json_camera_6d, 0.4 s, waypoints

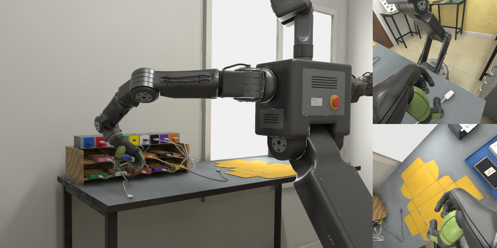R 526 -42 1806, -77 43 -46, 1 74 68, 8, tips 17 30 107, 18 64 108, 6 44 74, -10 40 66, -21 39 59. L -198 168 1231, -1 90 -43, -100 -1 2, 15, tips 18 -26 106, 17 -68 108, 7 -43 74, -10 -40 66, -22 -39 59. Base. Camera 303, 1 -100 -5
{"right": {"position": [0.526, -0.042, 1.806], "rotation": [-0.635, -0.520, 0.572, 0.006, 0.737, 0.676], "gripper": 0.008, "thumb": [0.017, 0.030, 0.107], "index": [0.018, 0.064, 0.108], "middle": [0.006, 0.044, 0.074], "ring": [-0.010, 0.040, 0.066], "little": [-0.021, 0.039, 0.059]}, "left": {"position": [-0.198, 0.168, 1.231], "rotation": [-0.014, -0.429, -0.903, -1.000, -0.005, 0.018], "gripper": 0.015, "thumb": [0.018, -0.026, 0.106], "index": [0.017, -0.068, 0.108], "middle": [0.007, -0.043, 0.074], "ring": [-0.010, -0.040, 0.066], "little": [-0.022, -0.039, 0.059]}, "base": [0.000, 0.000, 0.000]}

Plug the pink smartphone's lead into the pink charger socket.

{"right": {"position": [0.526, -0.041, 1.807], "rotation": [-0.635, -0.520, 0.572, 0.005, 0.737, 0.676], "gripper": 0.009, "thumb": [0.017, 0.030, 0.107], "index": [0.018, 0.063, 0.108], "middle": [0.006, 0.044, 0.075], "ring": [-0.010, 0.040, 0.066], "little": [-0.021, 0.039, 0.059]}, "left": {"position": [-0.195, 0.221, 1.215], "rotation": [0.389, -0.375, -0.841, -0.905, 0.012, -0.425], "gripper": 0.015, "thumb": [0.017, -0.026, 0.106], "index": [0.017, -0.068, 0.108], "middle": [0.007, -0.043, 0.074], "ring": [-0.010, -0.040, 0.065], "little": [-0.021, -0.039, 0.059]}, "base": [0.000, 0.000, 0.000]}
